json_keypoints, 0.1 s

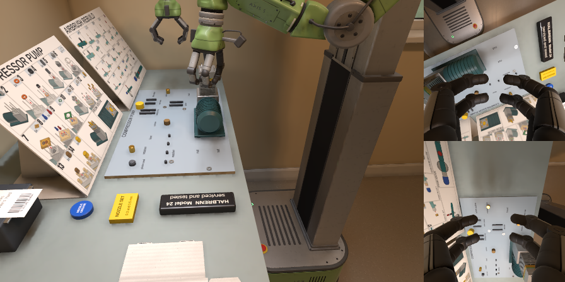R 489 -254 1010, 0 0 -100, -100 -1 0, 52, tips 18 -34 134, 18 34 134, -18 34 134, -18 -34 134. L 371 148 997, 10 9 -99, 40 91 12, 22, tips 18 21 131, 18 -17 131, -18 -17 131, -18 17 131. Base. Camera 390 846 1278, -4 -83 -55, -100 5 0
{"right": {"points": [489.2, -253.8, 1129.8, 525.1, -253.7, 1009.7, 452.8, -254.2, 1009.8], "thumb": [18.3, -34.1, 134.3], "index": [18.4, 34.2, 134.4], "middle": [-18.4, 34.1, 134.2], "ring": [-18.4, -34.5, 134.2]}, "left": {"points": [358.5, 137.7, 1115.5, 379.5, 167.2, 999.2, 362.5, 128.8, 994.1], "thumb": [18.4, 21.1, 130.7], "index": [18.4, -17.2, 131.0], "middle": [-18.4, -16.9, 131.1], "ring": [-18.4, 17.1, 130.7]}, "base": [0.0, 0.0, 0.000]}

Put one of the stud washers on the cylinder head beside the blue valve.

{"right": {"points": [489.4, -253.9, 1129.6, 525.1, -253.9, 1009.5, 453.1, -254.3, 1009.7], "thumb": [18.3, -33.4, 134.6], "index": [18.4, 34.1, 134.4], "middle": [-18.4, 34.3, 134.2], "ring": [-18.4, -34.4, 134.3]}, "left": {"points": [358.0, 181.5, 1072.0, 375.8, 215.7, 956.8, 375.3, 178.5, 951.8], "thumb": [18.4, 17.1, 130.7], "index": [18.4, -16.4, 131.0], "middle": [-18.4, -15.6, 131.1], "ring": [-18.4, 16.3, 130.7]}, "base": [-0.1, -0.1, 0.000]}
